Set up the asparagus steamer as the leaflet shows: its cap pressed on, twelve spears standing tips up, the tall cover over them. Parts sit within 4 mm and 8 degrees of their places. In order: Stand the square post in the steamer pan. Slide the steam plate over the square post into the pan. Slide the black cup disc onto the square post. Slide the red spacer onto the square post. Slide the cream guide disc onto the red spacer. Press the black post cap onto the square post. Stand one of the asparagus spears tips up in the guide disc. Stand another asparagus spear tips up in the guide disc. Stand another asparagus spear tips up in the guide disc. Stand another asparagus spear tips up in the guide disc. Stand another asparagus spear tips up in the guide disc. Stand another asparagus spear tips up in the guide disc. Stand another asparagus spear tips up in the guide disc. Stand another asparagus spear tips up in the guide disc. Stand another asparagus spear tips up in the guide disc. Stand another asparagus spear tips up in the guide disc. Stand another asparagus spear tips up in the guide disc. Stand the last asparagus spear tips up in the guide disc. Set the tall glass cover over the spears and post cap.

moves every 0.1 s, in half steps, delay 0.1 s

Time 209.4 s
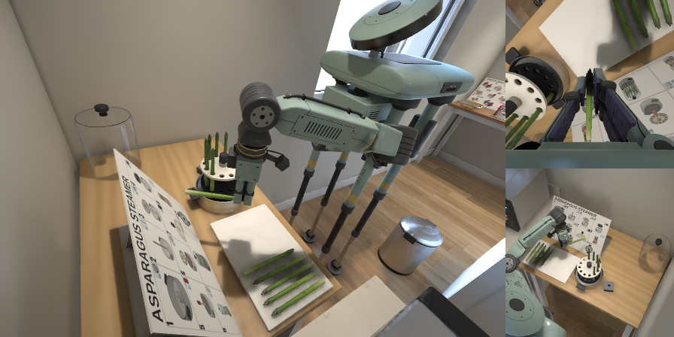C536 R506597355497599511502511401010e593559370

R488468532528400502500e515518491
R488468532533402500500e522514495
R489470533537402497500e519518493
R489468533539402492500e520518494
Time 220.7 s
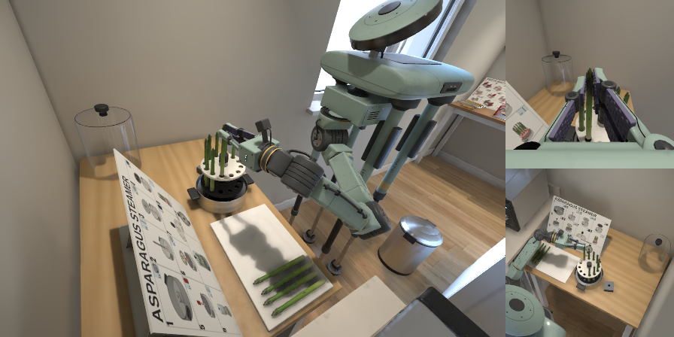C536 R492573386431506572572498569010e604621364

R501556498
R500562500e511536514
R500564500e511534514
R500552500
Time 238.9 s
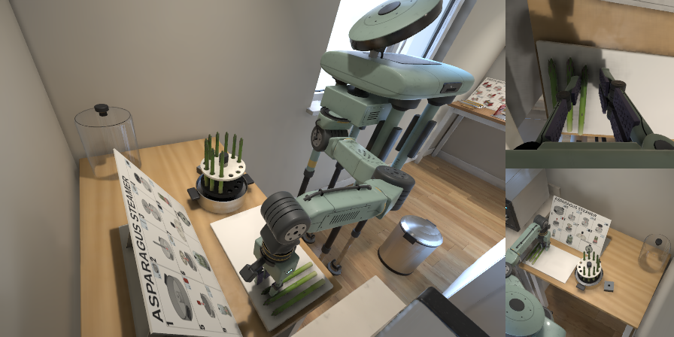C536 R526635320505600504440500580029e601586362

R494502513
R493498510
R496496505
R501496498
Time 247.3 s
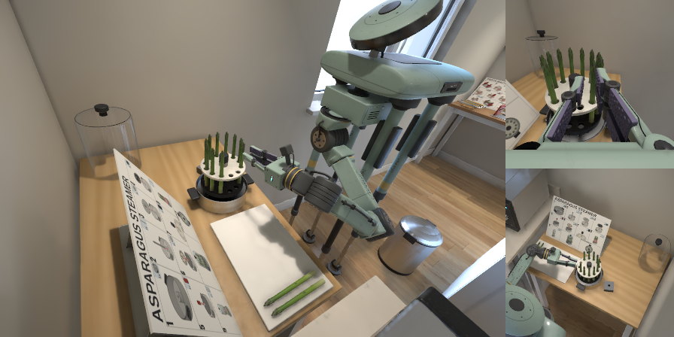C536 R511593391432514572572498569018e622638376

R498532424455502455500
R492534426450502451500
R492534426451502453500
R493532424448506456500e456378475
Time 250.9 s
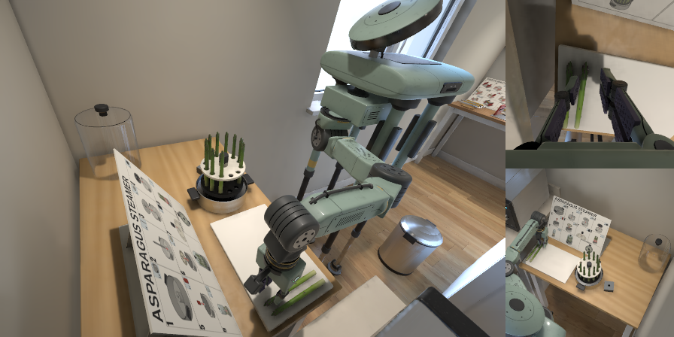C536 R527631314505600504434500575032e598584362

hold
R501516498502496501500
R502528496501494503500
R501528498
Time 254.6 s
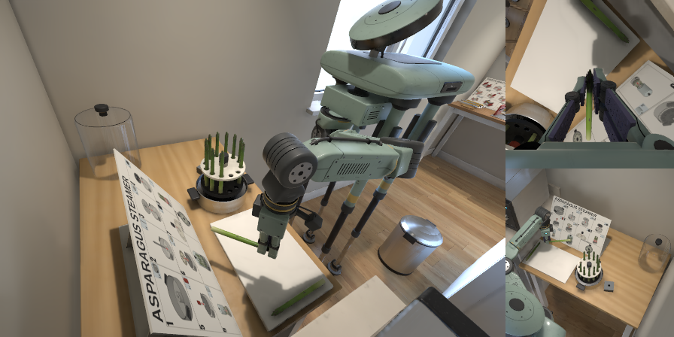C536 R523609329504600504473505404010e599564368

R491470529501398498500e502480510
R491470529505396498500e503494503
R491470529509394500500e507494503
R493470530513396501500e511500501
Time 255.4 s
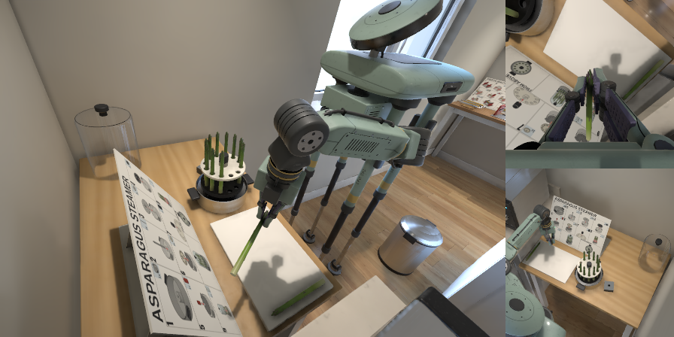C536 R519596341492598516594513468010e602560371

R491472533535406496500e521512498
R490470535539408496500e523522493
R487466542545418499500e525522494
R484462550549430503500e529540489
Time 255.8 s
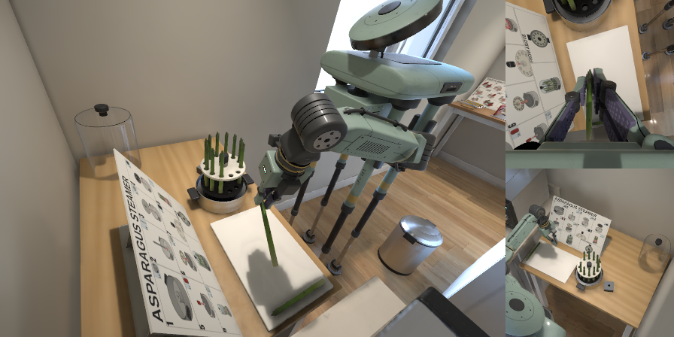C536 R517590348479593529592509538010e606562370

R482456558550456512500e531546490
R481450564548476524500e535554490
R478448571545490536500e534578485
R478448576544498542500e520616476
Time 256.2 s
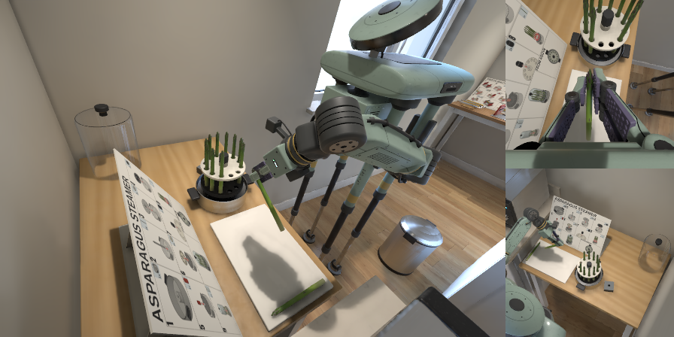C536 R514581360458576549572496569010e613571368

R478452576545500545500e508638477
R478456576545500545500
R478460580543500544500e489642495
R478466580542500543500e489634504
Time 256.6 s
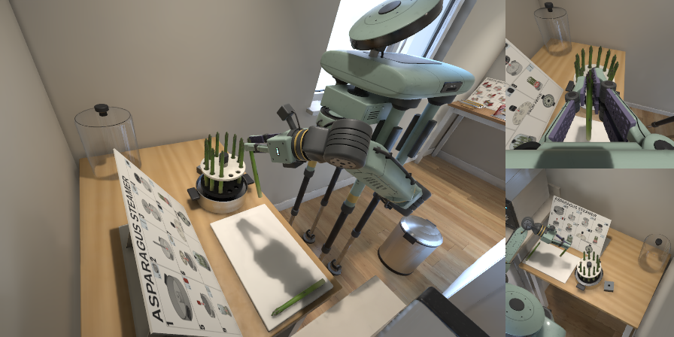C536 R509571376438542567572496569010e616595365

R481484570535500534500e491614511
R486502560524500524500e498584514
R491524538513500515500
R494536517
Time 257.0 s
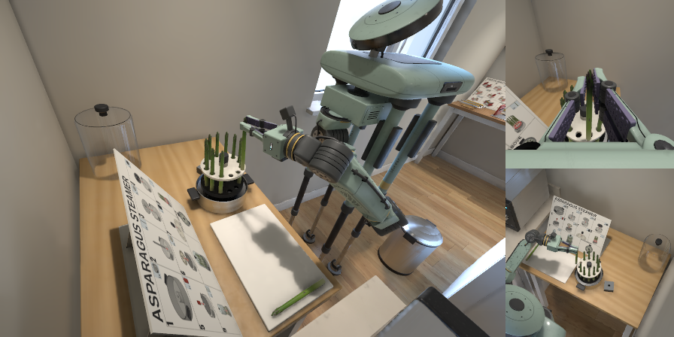C536 R505567391432509572572497569010e615618366

R498526504
hold
hold
hold
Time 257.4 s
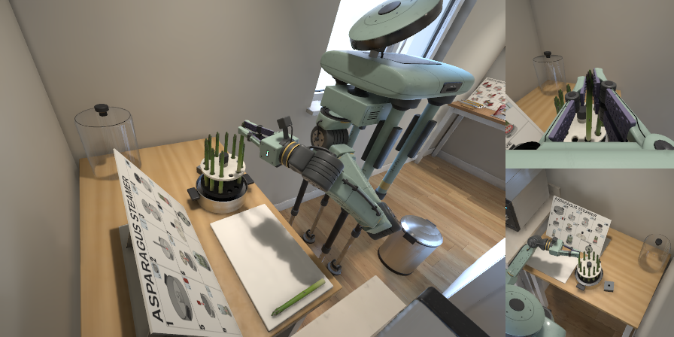C536 R505572393431505572572497569010e615624368

R498514499
R498528499
R498546499
R500558500497500501500
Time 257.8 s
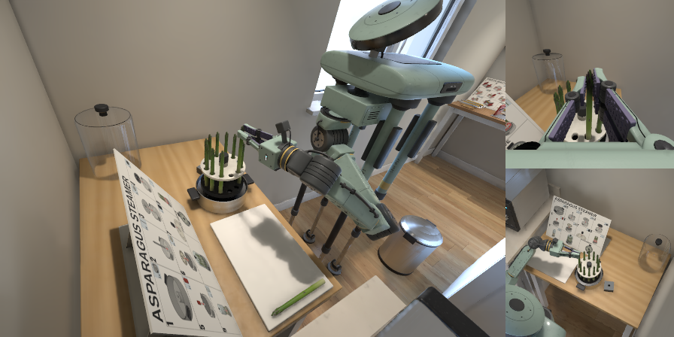C536 R504576393431505572572498569010e615626368

R500562500
R499558502500500500500e511534518
R499546502
R500536500
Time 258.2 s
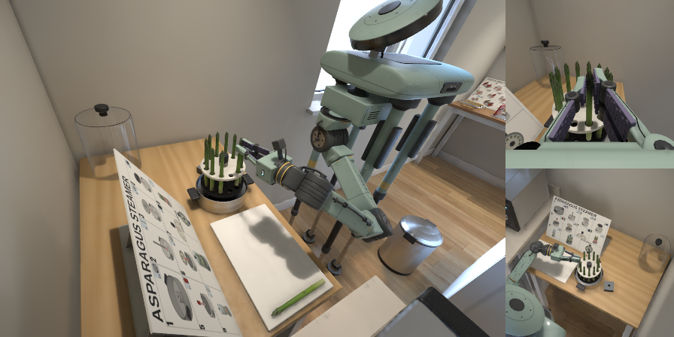C536 R504588393431505572573498569010e617635372

R501520498
hold
hold
hold
R500500500500500500508
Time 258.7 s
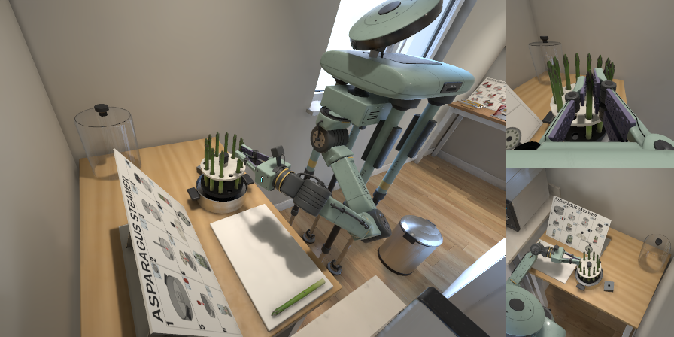C536 R504592393431506572572498569010e618638374

hold
hold
hold
R509498491
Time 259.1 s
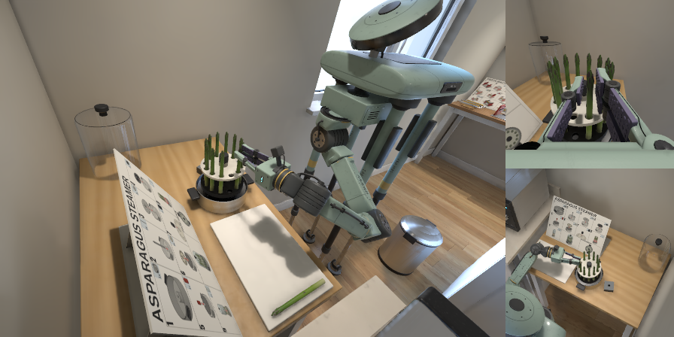C536 R504592393431506572572498569018e618638374

R525498474
R539500448497500492512
R549504423494500480500
R549508408493498464500e529416476
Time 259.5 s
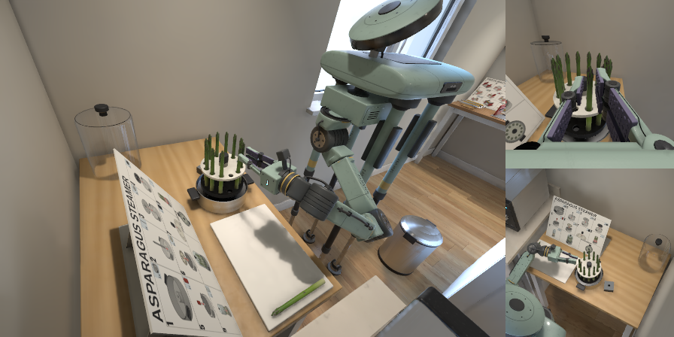C536 R509592387431507572572497569018e620637374

R541514407493494448500e525386470
R533516409491490439500
R527520407489486433500
R525522408486482434500
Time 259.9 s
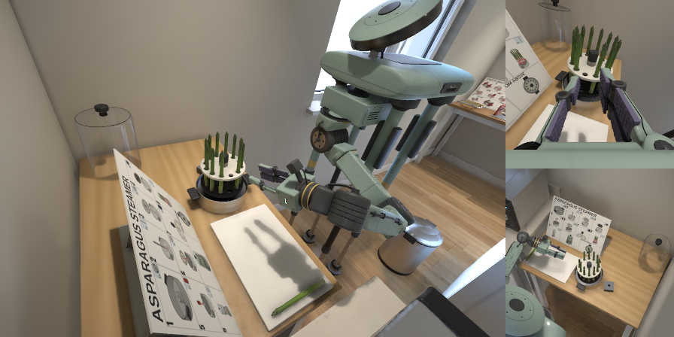C536 R518594368435533569566478572030e625617369

R522526409485480436500
R520528408484476435500e470386493
R520530408482472439500
R519530410479470440500
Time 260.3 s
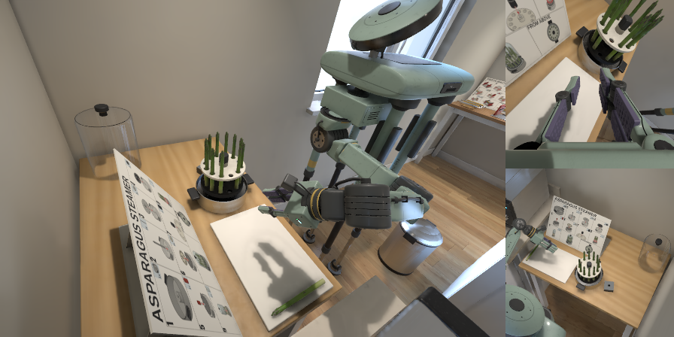C536 R523599349450566556540460582030e620593366

R518534407477466441500
R517536411475464444500
R519540412471462447500e449440505
R520544414468462450500
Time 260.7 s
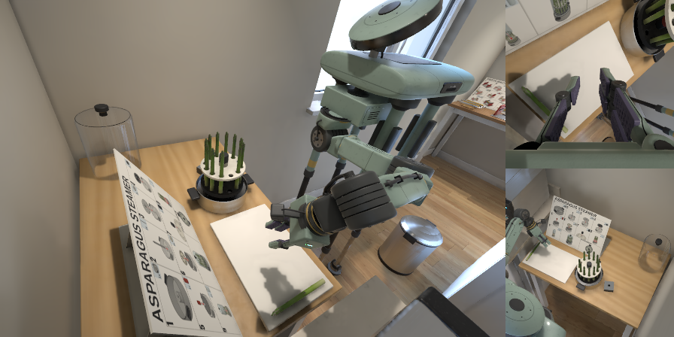C536 R527606330472589536502463593030e610577365

R519552416464462453500
R515562425467466461500
R512576435472474470500
R510578454481484480500e483512494
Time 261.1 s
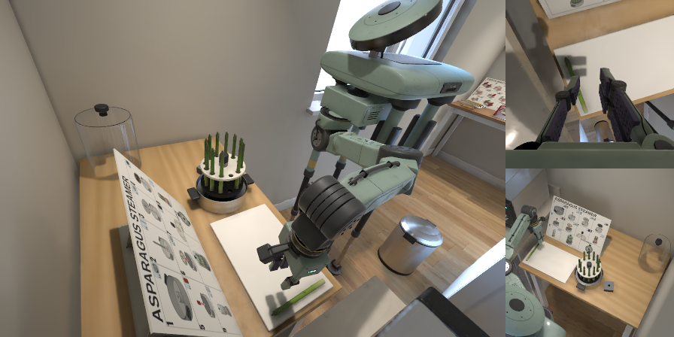C536 R531617313497599511469488594030e600571366

R505568476489492491500
R502546492
hold
R500506500
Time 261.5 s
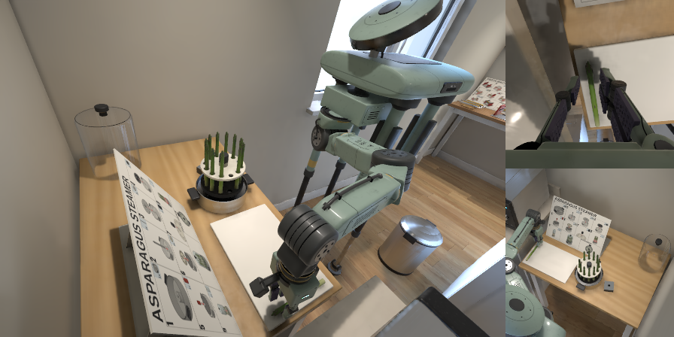C536 R533630307506600503461500592030e597574364

hold
hold
R498512499500502500500
R498522499
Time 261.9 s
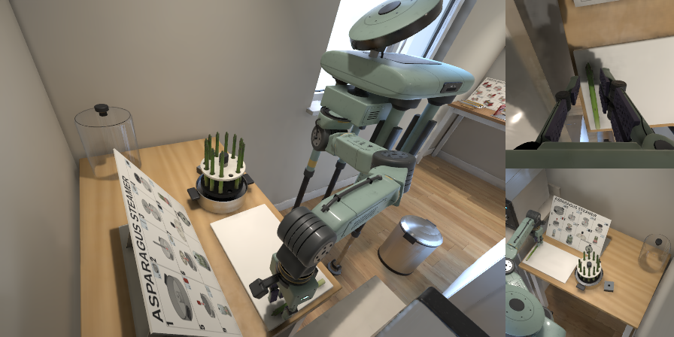C536 R533631307506600502461500592030e598575364

R500526500
R499522502
R497514507
R493508510
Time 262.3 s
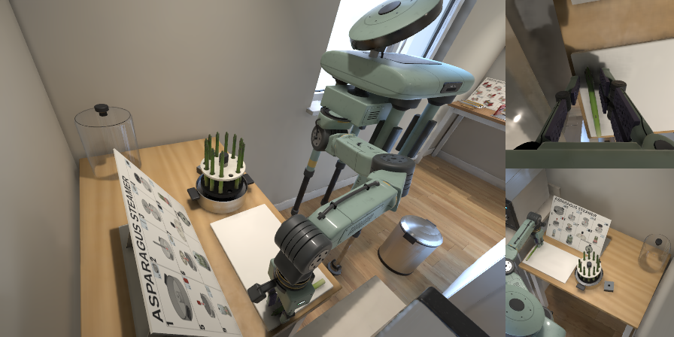C536 R533636307506600502462500592030e598577364

R492502512
R493500510500500500478
R497500505
R499502502
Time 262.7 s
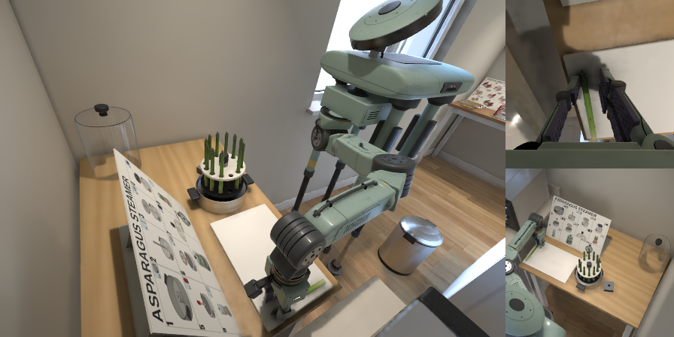C536 R531637309506600502462500592027e599577364

hold
hold
hold
R499474502
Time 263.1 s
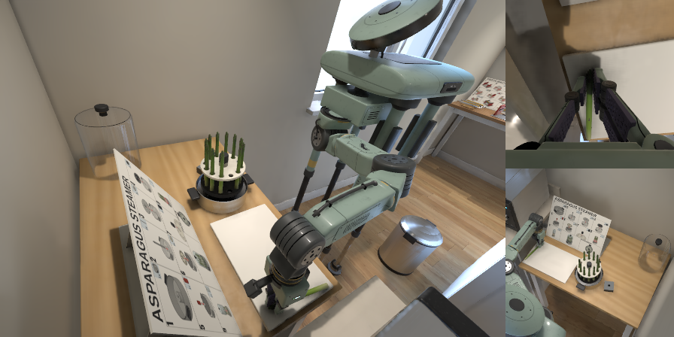C536 R531637309506600502462500592010e599577364

R497446505501502503497
R492416523507508508500e500466509
R485404542515516516500e508462512
R477404555523524526500
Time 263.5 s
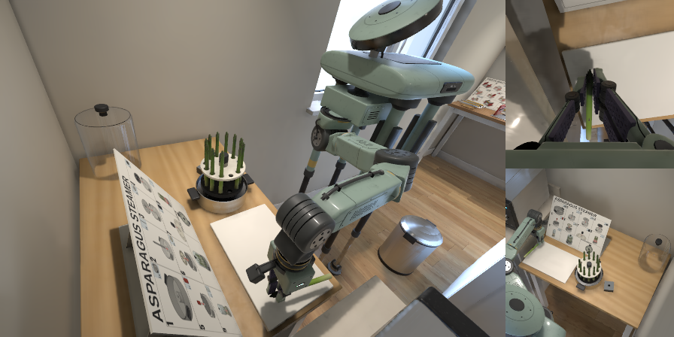C536 R530624312502600506466495594010e599574365

R473412563526530534500
R471418568528534539500
R472424571529534542500
R469426572527534546500e521522497
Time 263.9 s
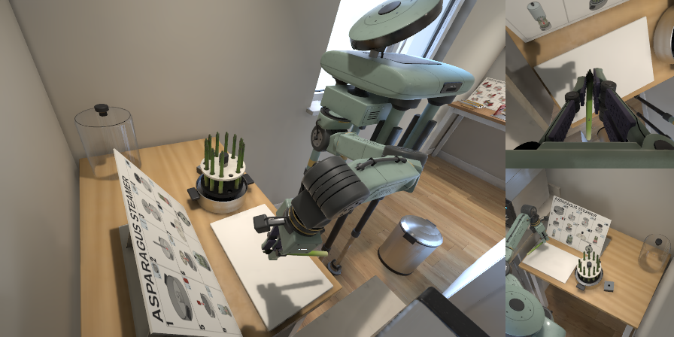C536 R524605326480595525491473596010e603571366

R468428574525532547500e521526497
R469428578523530550500e524532496
R468430580522528552500
R468430580519526555500
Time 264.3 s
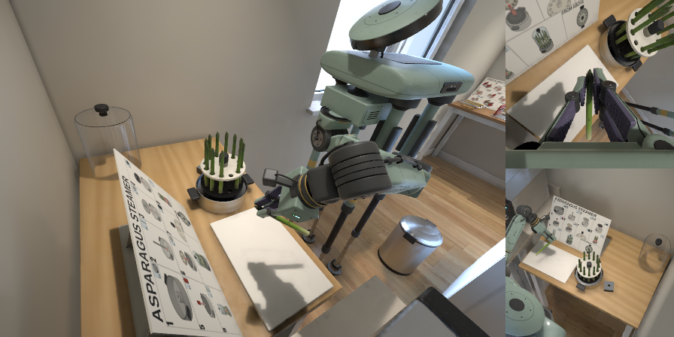C536 R518590342458578546524461589010e608576365

R465432581518524557500
R464434583515522558500
R466436583514520559500e510570493
R465438585514518561500
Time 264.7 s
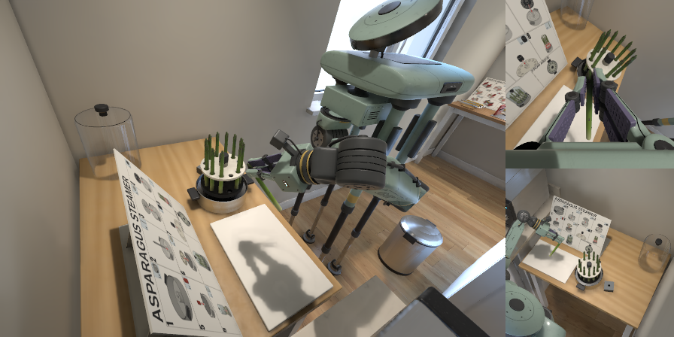C536 R511576359441552562553468578010e612588364

R466444583514514561500
R465452585511510558500
R467462586509506553500e488584503
R470484579508504541500
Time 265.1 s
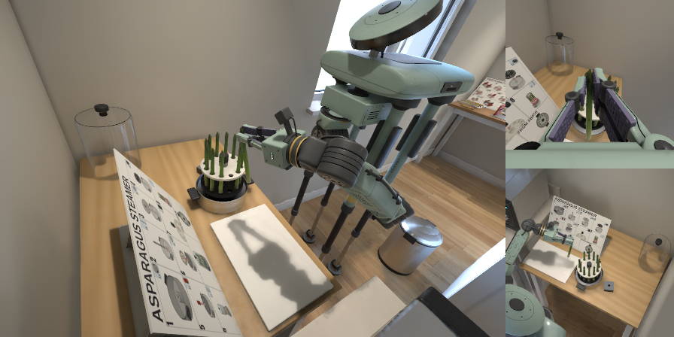C536 R503565376432521570570488571010e611605363

R476510562507502528500
R486534535504502515500
R495544515
R498530504
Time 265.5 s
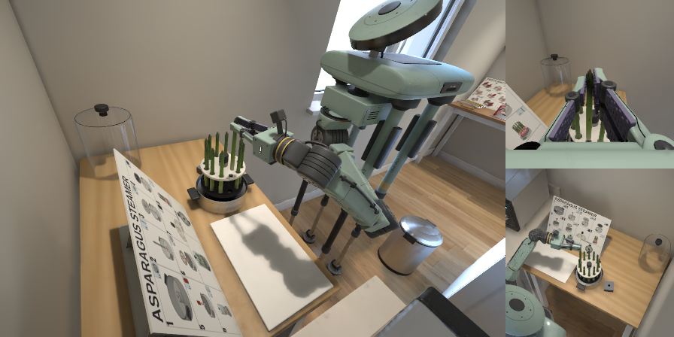C536 R499568387431506572572499570010e609619365

hold
hold
hold
R501514498
R501530498
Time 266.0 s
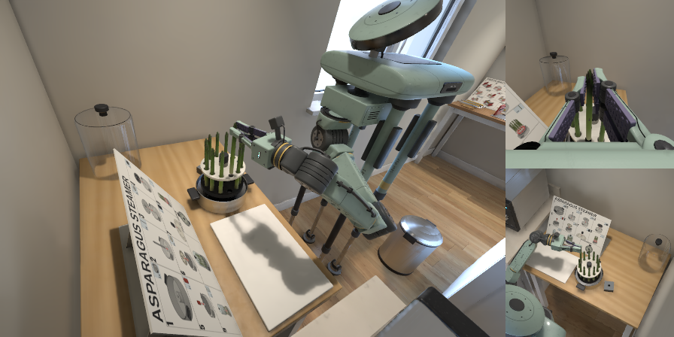C536 R499571388431506572572499569010e609622366

R500546500e513526510
R499556502
R500562500
R500564500
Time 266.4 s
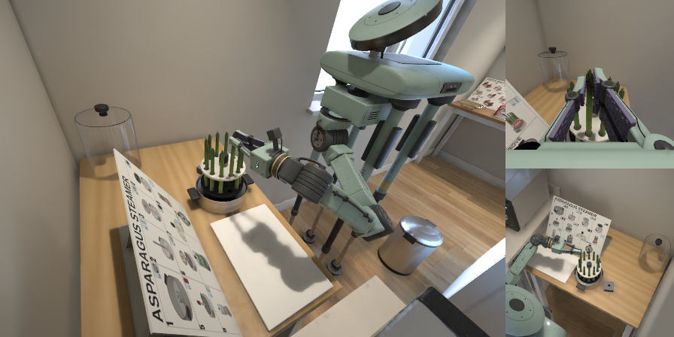C536 R499579388431506572572499569010e611628368

R500556500
R500542500
R500522500
hold
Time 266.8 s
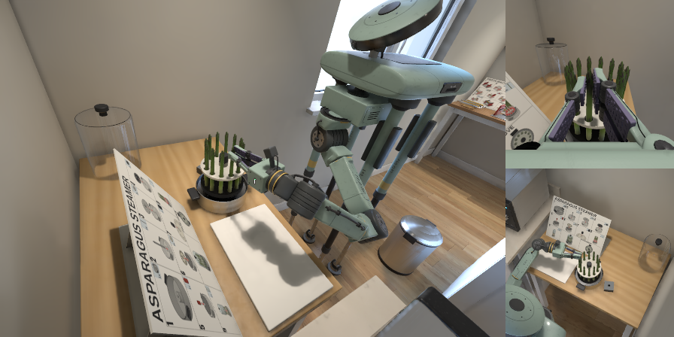C536 R499591387431506572572499569010e612636371

hold
hold
R500500500500500500508
hold
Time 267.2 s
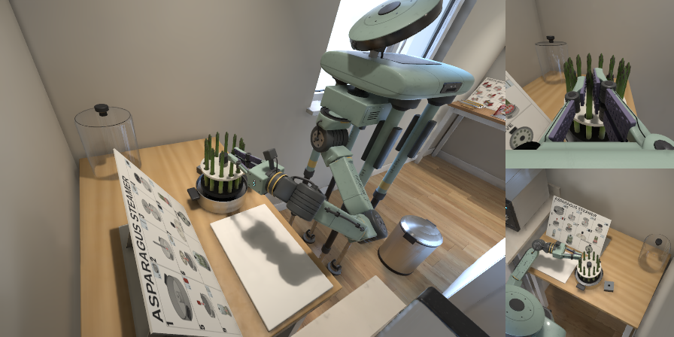C536 R499592388431506572572499569010e613636372

hold
hold
R509498489
R526496472
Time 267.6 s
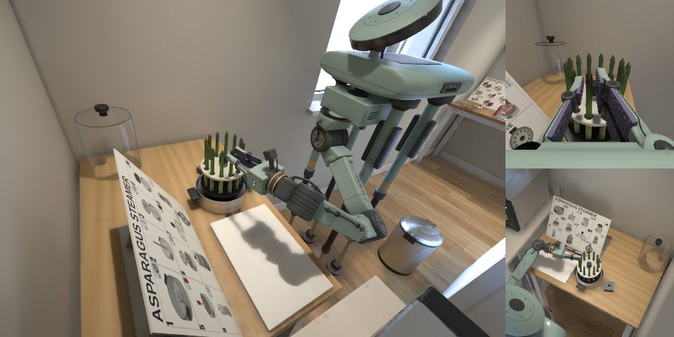C536 R499592388431506572572499569018e613636372

R537488458500500500540e520486500
R539474450500500500540
R520456461496498498540
R489444486493498497540
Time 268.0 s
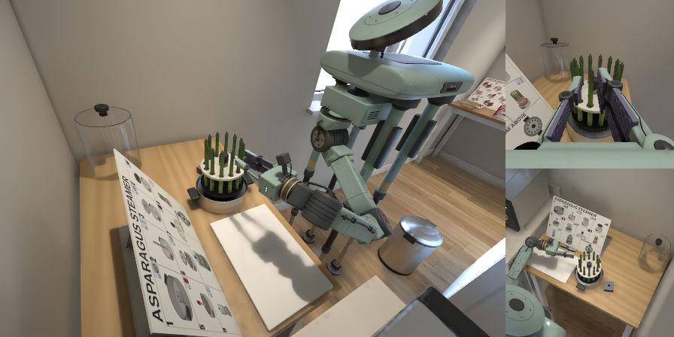C536 R507588378430506572572499570027e616634371

R452440513485494495539
R425442534477490492500
R412448548469488490500e464392468
R409458555462486491500e463382474
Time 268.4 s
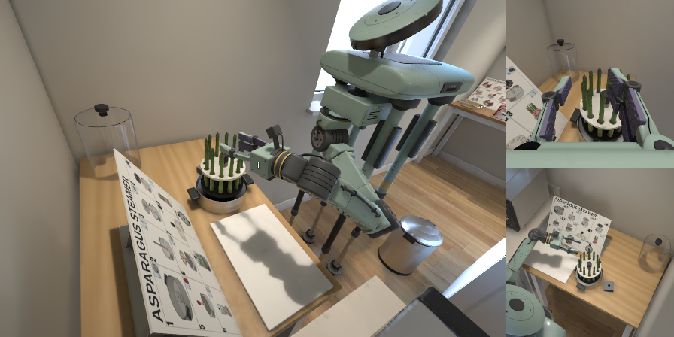C536 R496576382428519567569504573062e611620365

R411470556451490502500e457388483
R417478552436498515500e451408491
R424482546422510526500
R435486541414520533500
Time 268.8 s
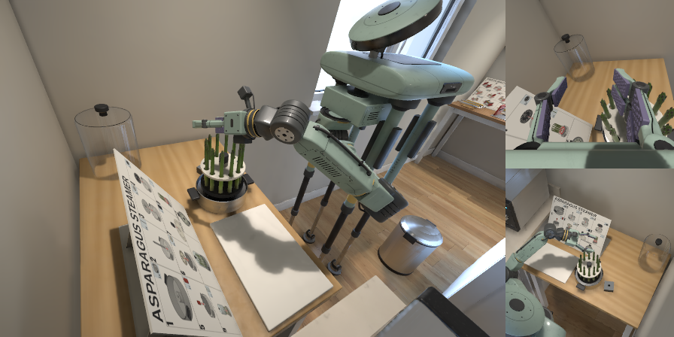C536 R477569393424540552565536567070e601597361

R444492536411528536500
R448492531408534537500e446466504
R451494530407538534500e451464506
R454496529408540533500e452462509
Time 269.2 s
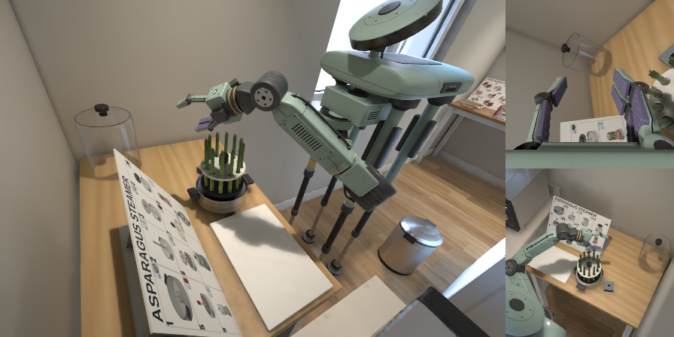C536 R466567400423550539559580514070e588588361

R451496530407544530500
R451494530406546527500
R451496530406546523500e446462517
R453496531407548521500e451456521
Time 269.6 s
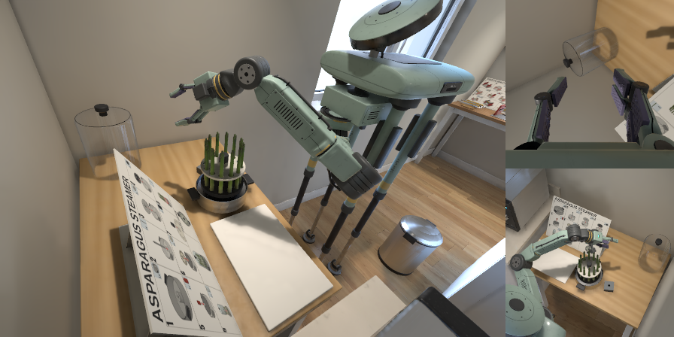C536 R455566406423557528534574442070e576580364

R453498531408548519500e452456524
R453500531407550515500e450456528
R451498530406552512500e449458529
R452500528407552510500e449458534
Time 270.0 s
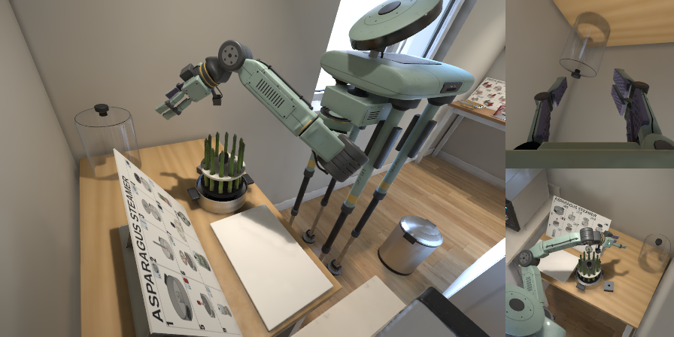C536 R445566413423563515498520402070e566571369

R454502529410552505500e445470534
R454500529411554503500e435484536
R452500528410554500500e428498537
R452502528409554496500e426504541
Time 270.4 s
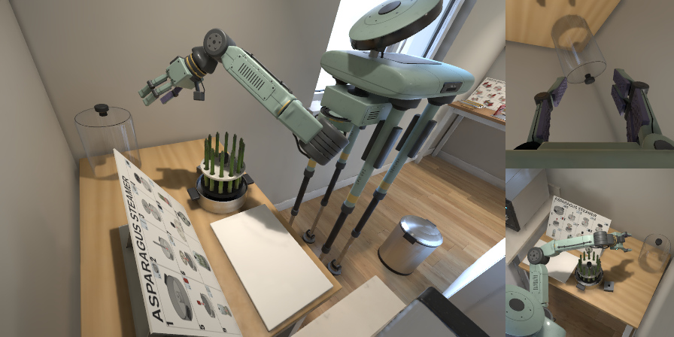C536 R435566419425566502461457419070e553565376

R454504529408556493500e432500543
R454506529409556491500e434500547
R453506527411556488500e443496548
R453504527413556484500e443498553
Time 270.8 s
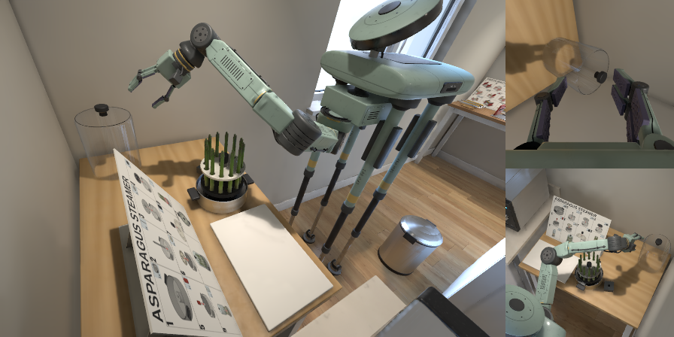C536 R425567425427567488435426482070e539565385

R453504527412556481500e444500556
R452508528413558480500e448500555
R450510528416556477500e449504558
R445510530420556474500e450502565
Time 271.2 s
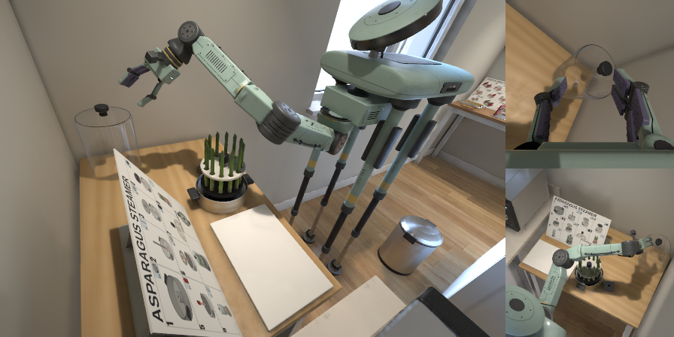C536 R414568430429566476433448554070e527565396

R438516529429550476500
R435520525441542480500
R439524518457530484500
R450526503478516494500
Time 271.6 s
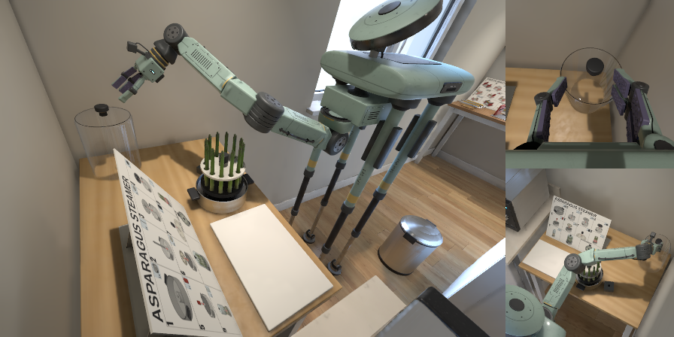C536 R402571436431565468453494588070e517565411

R467522496492506498500
R487512494
hold
hold
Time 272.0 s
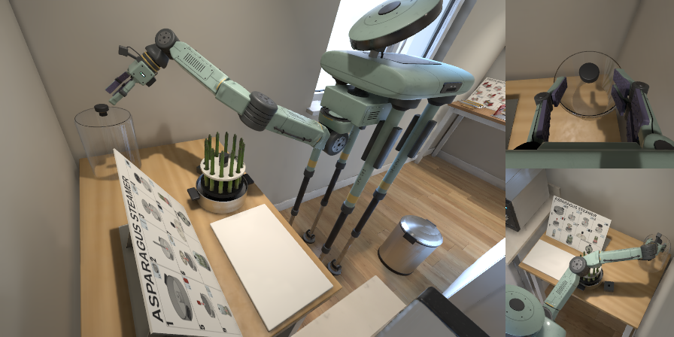C536 R396575436431564466457501590070e513567417

hold
R488510492502500501500
R478522485
R472530485
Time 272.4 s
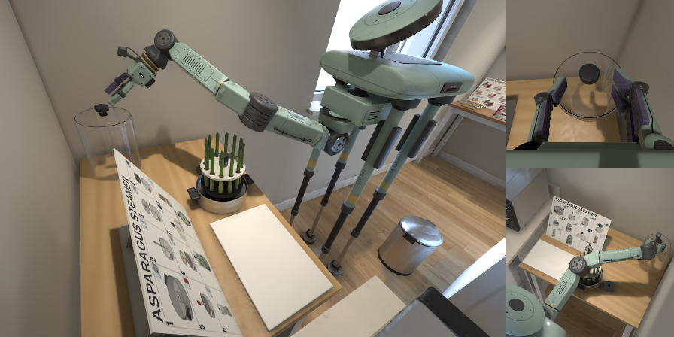C536 R395576435431564467457500590070e513567416

R470530484
R473524487
R476520489499500502460
R485512493499500502460
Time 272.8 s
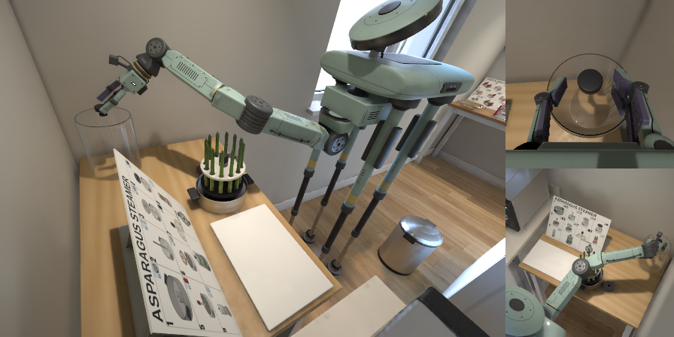C536 R389582432431564467457500590070e510571419

R495504497500500500460
R500500500502500501463
hold
hold
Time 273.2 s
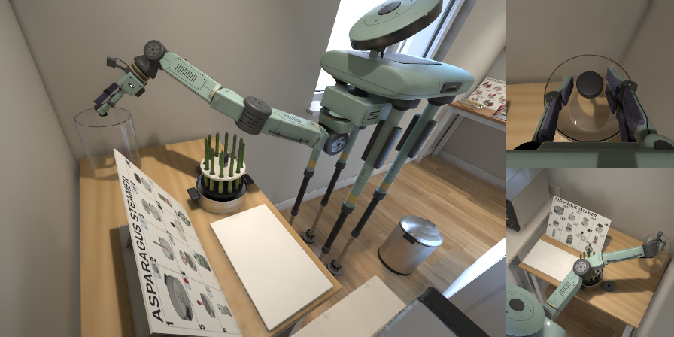C536 R387583431431564467457499590046e510572420

hold
hold
hold
R500480500
